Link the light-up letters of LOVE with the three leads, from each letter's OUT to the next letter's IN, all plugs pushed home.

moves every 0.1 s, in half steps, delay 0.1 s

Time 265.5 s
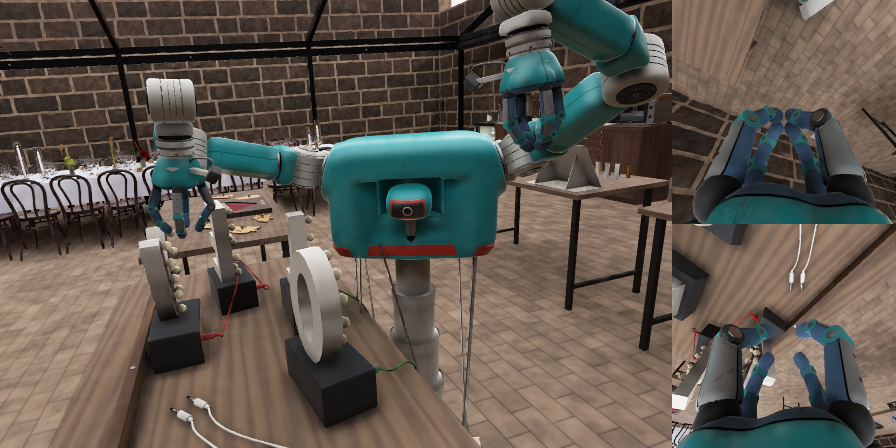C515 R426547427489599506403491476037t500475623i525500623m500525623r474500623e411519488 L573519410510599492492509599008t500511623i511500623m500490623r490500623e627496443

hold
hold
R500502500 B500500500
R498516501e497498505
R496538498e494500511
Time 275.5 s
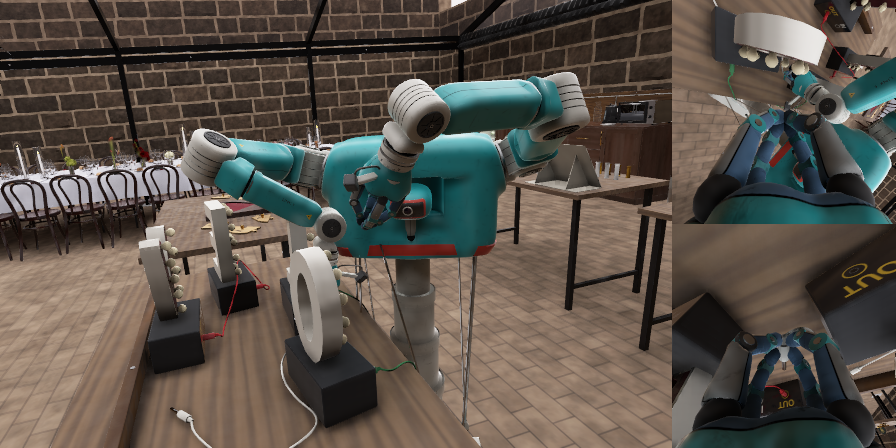C515 R481615466480598492426479436012t500489622i511500622m500515623r485500623e430522468 L505549424460583539409461487001t500507624i507500625m500493624r493500624e591509437

R601504498496476501500e612518449 L408502522505444512500
R602506483496472501500 L422504523502452509500
R598512473496464501500 L445512519500468506500
R592518469496456501500 L469520510500482503500i493500496
R577524473497454500500 L490528503
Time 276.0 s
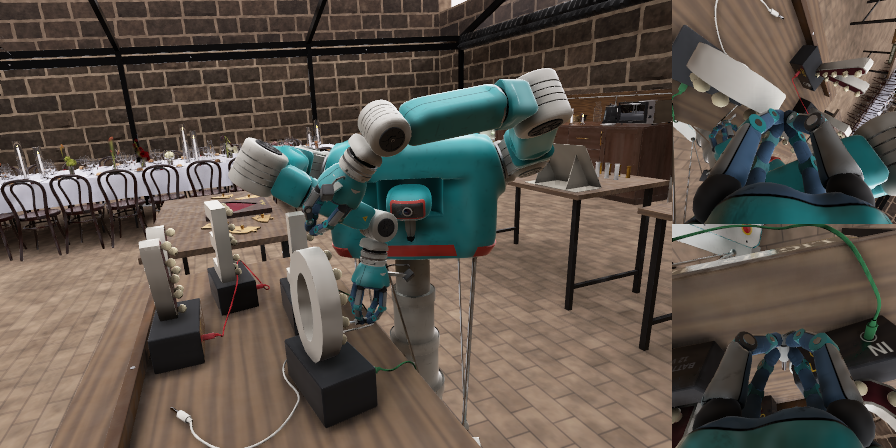C515 R508618463482597483447475419012t500489622i511500622m500515623r485500623e458527455 L484552428440577521425455451001t500507624i507500625m500493624r493500624e585507440

R558528479499460498500 L500532503
R513524481500476500500t500511494i484500490m500481489r519500490e514510498 L501528504500498500500t500496497m500506496
R470516481 L500518503
R456510480 L500516503
R461508486 L500520503499502498500m500506497
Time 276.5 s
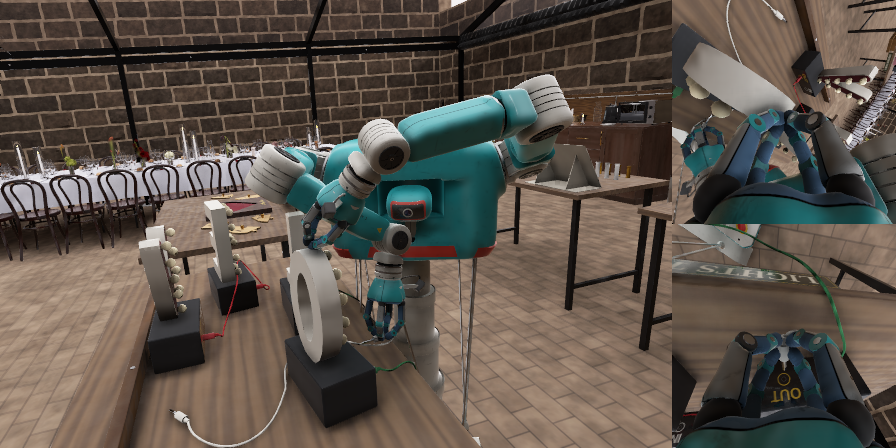C515 R514625456486597478467475409012t500489622i511500622m500515623r486500623e466531453 L483558428438576519428454449001t500508623i506500623m500493623r493500624e584510439

R478504493 L500522503r506500497
Lt500496498i495500498
Lm500505498
Li496500498
hold
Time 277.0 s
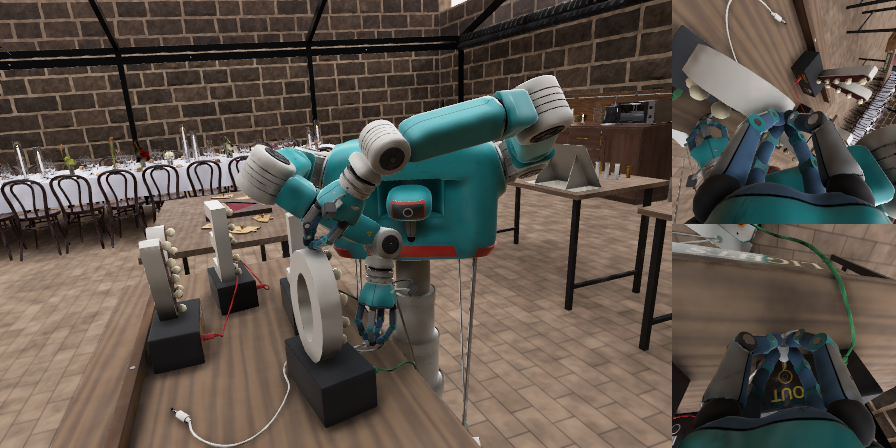C515 R510626455486597478467475409012t500489622i511500622m500515623r486500623e461531454 L483558428438576519428453449001t500508623i505500623m500493623r493500624e585510439

Lt500497498m500504498
R497498497
hold
Li497500498m500503498
Lt500497498
